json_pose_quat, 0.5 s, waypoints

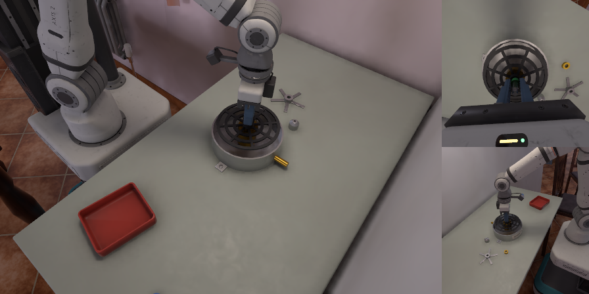R 450 208 103, 0 0 -100, -48 88 0, 19. Camera 719 -205 604, -40 47 -79, 75 66 1
{"arm": {"position": [0.450, 0.208, 0.103], "rotation": [0.001, -0.247, 0.969, -0.001], "gripper": 0.019}}

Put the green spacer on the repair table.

{"arm": {"position": [0.450, 0.209, 0.121], "gripper": 0.008}}
